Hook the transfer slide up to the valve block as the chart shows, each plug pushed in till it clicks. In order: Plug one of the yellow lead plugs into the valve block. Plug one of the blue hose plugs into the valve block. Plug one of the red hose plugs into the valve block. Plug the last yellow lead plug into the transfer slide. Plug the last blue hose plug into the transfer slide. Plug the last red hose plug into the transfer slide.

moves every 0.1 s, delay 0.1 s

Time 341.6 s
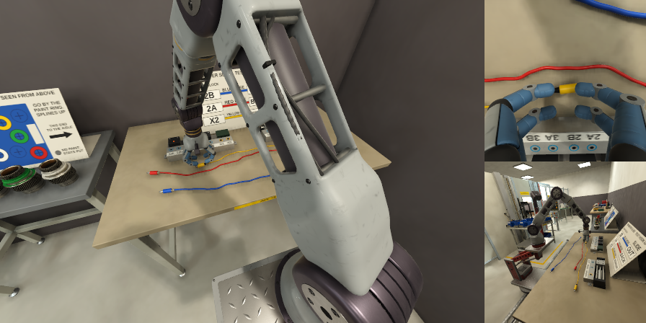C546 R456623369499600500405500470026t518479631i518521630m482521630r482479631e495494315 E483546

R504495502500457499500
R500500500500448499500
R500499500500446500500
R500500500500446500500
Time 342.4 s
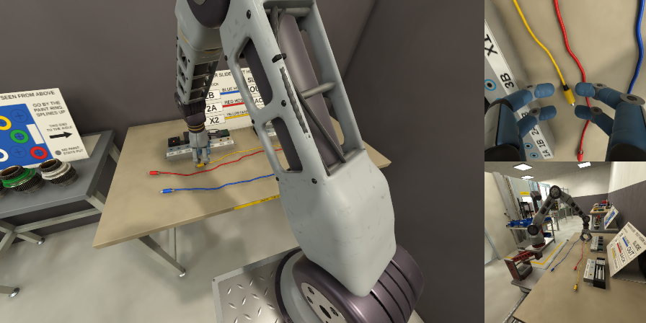C546 R458620369500600500517500401026t518479631i518521630m482521630r482479631e498491314 E483546

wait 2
R500500500500500500500
hold
R501502501
R503511501500496500500
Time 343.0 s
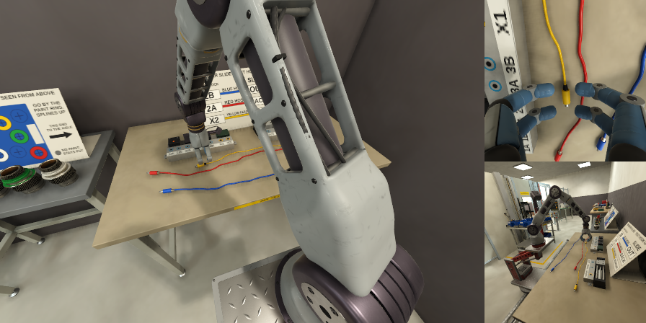C546 R458620369500600500535500406026t518479631i518521630m482521630r482479631e498491314 E483546

R505520502500492500500
R504523502500492500500
R501520501500494500500
R500516500
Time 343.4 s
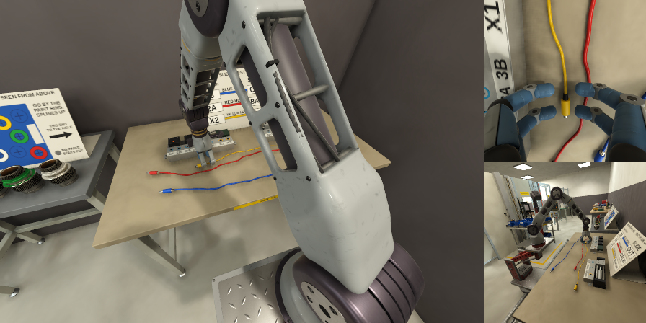C546 R460627370500600500543500410026t518479631i518521630m482521630r482479631e497495317 E483546

R500512500
R500506500
R500502500
hold
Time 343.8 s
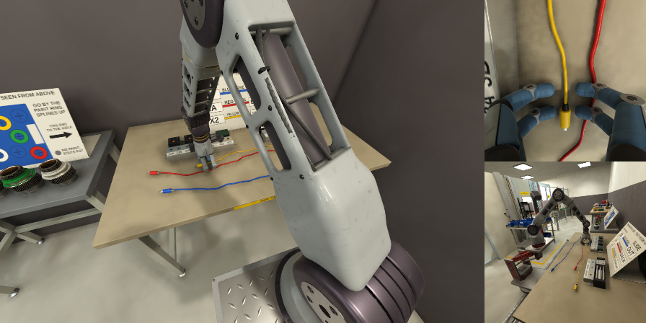C546 R460632370500600499545499411026t518479631i518521630m482521630r482479630e495497319 E483546

hold
R500503500
R500504500
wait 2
Rt500504500i500497500m500497500r500503500
Rt500506500i500495500m500496500r500505500
hold
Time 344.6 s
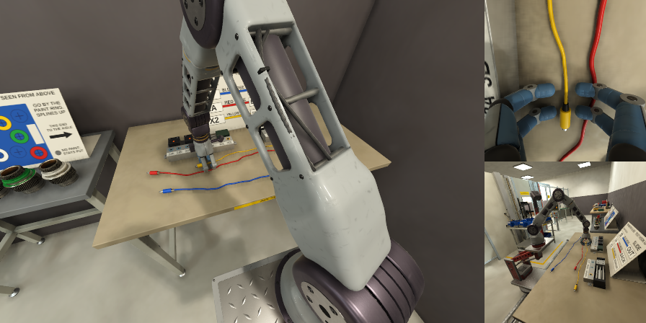C546 R460633370500600499545499411024t518481630i518520630m482521630r482480630e495498320 E483546

Ri500496501m500496501r500504501
Rt500502501i500496501m500496501r500504501
Ri500495500m500496500r500504500
Rt500502500i500495500m500495500r500505500
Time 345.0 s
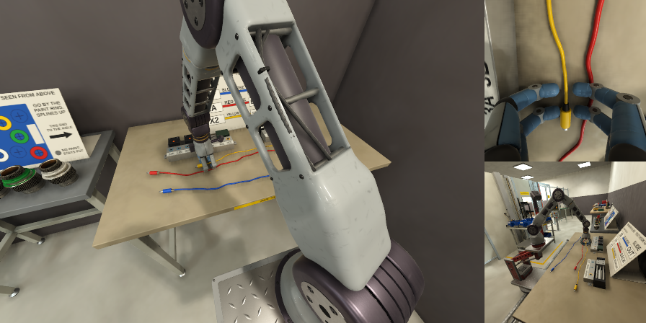C546 R460633370500600499545499411015t518485631i518517631m482519631r482485631e495498320 E483546

Rt500503500i500495500m500495500r500505500
Rt500503500i500495500m500495500r500505500
Rt500503500i500495500m500501500r500499500
Rt500503500i500495500
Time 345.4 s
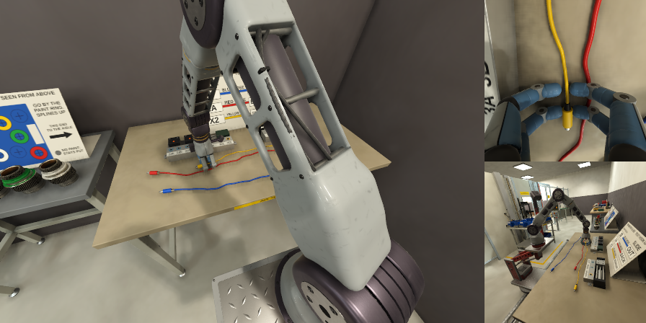C546 R460632370500600499545499411009t518488631i518513631m482517631r482488631e495498320 E483546

Rt500503500i500495500m500500499
Rt500503500i500499500
Rt500503500m500500501
Rt500503500
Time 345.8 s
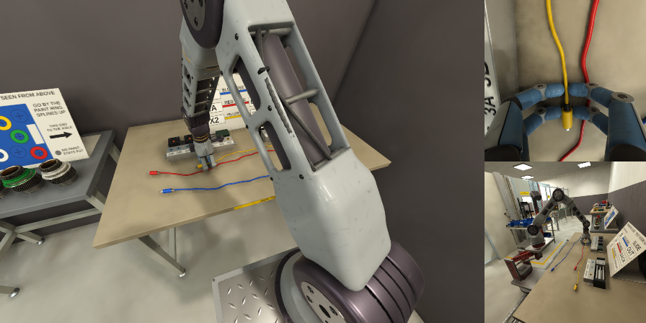C546 R460633370501600499545499411004t518492630i518512631m482517630r482487630e495498320 E483546

Rt500503500
Rt500503500
Rt500503500
Rt500503500
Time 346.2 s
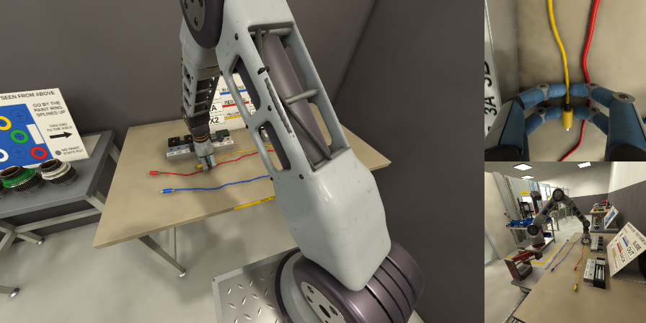C546 R460633370501600499545499411002t518495631i518513631m482518631r482487630e495498320 E483546

Rt500503500i500499500
Rt500503500
Rt500504500
Rt500502497i500494496m500494497r500506497
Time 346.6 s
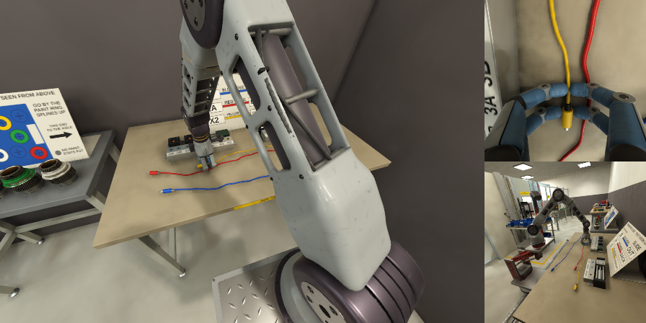C546 R460632370501600499545499411001t518497631i518513631m482518631r482487630e495498320 E483546

Rt500511491i500480487m500480488r500519488
Rt500518483i500470476m500470478r500529477
Rt500520482i500468473m500468476r500530475
hold
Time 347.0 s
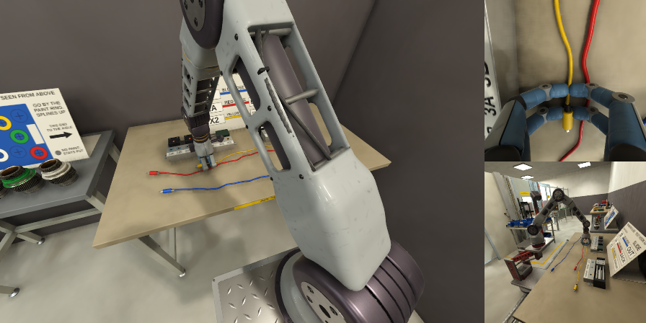C546 R460633370501600499545499411000t518498629i518511629m482515628r482490628e495498320 E483546

Ri500469475m500470478r500529477
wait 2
R500491501502499500500
R500479501503497498500
R500472501505494494500
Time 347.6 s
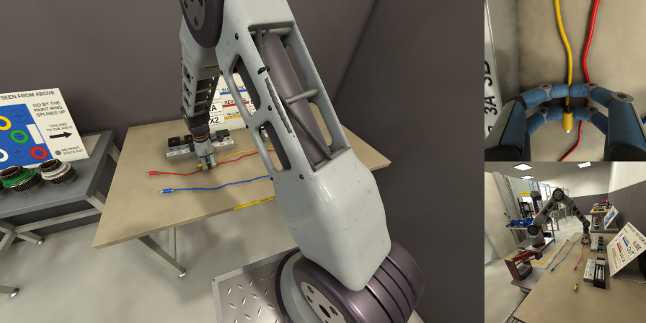C546 R460631370501600500546499411000t518498629i518511629m482515628r482490628e496497319 E483546

R500473503507491490500
R502476504509490487500
R503479505510491486500
R504483506510492486500
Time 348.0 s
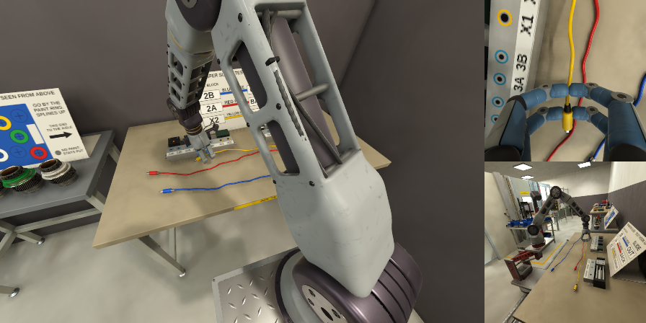C546 R461620372513599510556501417000t518498629i518511629m482515628r482490628e495492312 E483546

R505485507510492485500
R506488507510492485500
R506490507510492486500
R507492508511493486500
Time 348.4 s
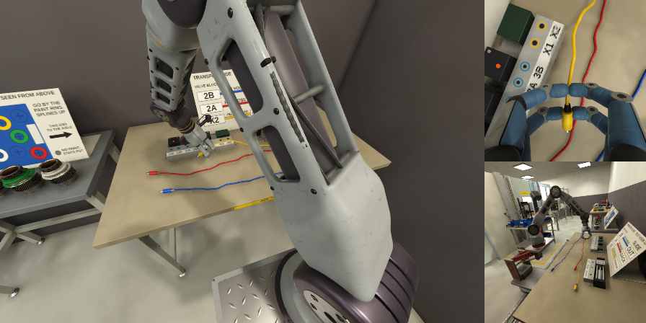C546 R464613375531591527566499425000t518498629i518511629m482515628r482490628e492491307 E483546

R507492507511493486500
R506493507511493486500
R506494507511492486500
R506496507512492487500
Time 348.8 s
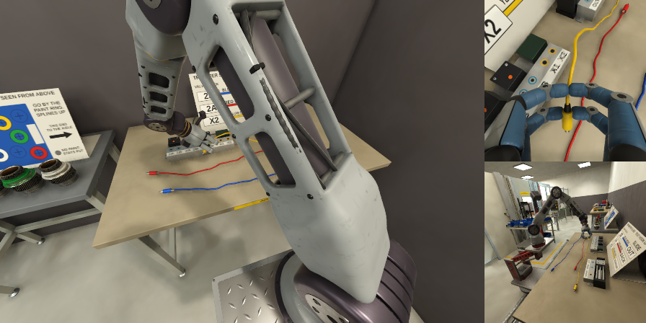C546 R467609379545578544573496432000t518498629i518511629m482515628r482490628e487492305 E483546

R506496506512492487500
R506496506512491488500
R507496507512490488500
R507497506512490489500
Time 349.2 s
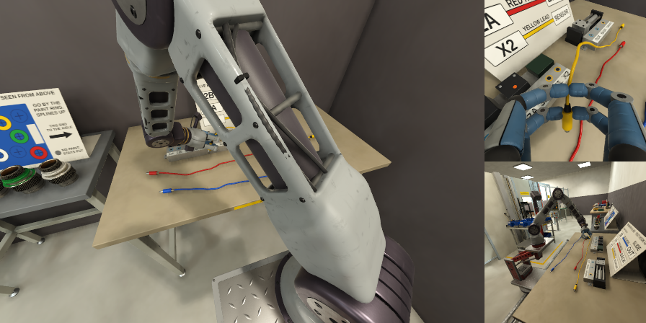C546 R470607382551561560579493440000t518498629i518511629m482515628r482490628e483495304 E483546

R507498507512489489500
R508497507512489490500
R508498508511488491500
R509497509511487493500
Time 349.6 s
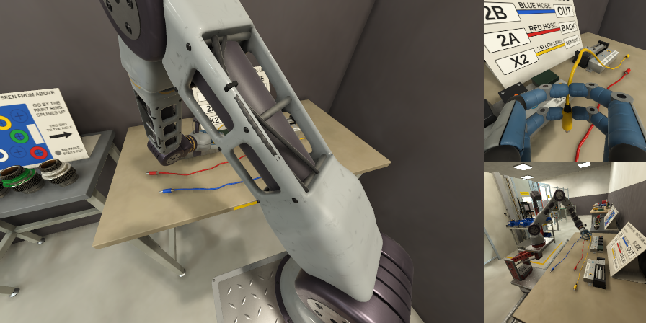C546 R473605386548539579588488453000t518498629i518511629m482515628r482490628e480498305 E483546

R509498510511486494500
R510498511511485496500
R511499513511485498500
R511499516511484501500
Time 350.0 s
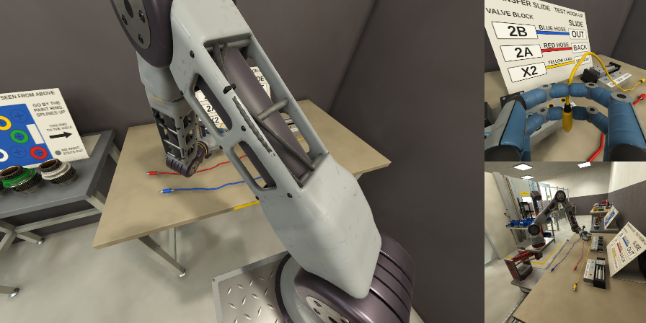C546 R477603390532521592594486470000t518498629i518511629m482515628r482490628e481500310 E483546

R510500519510484504500
R509502522509485507500
R506505525508487508500
R504506525505492505500
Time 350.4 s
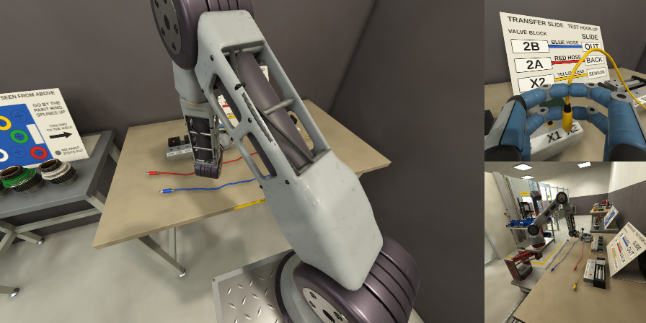C546 R480603399510508599599495491000t518498629i518511629m482515628r482490628e487504321 E483546

R502505522502497502500
R501503513
R500501505
hold
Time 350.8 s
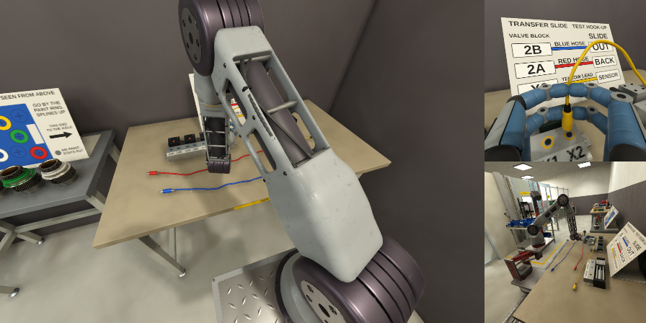C546 R481605408503504600600500497000t518498629i518511629m482515628r482490628e491509328 E483546

hold
hold
R501503501502500499500
R501507501503500498500
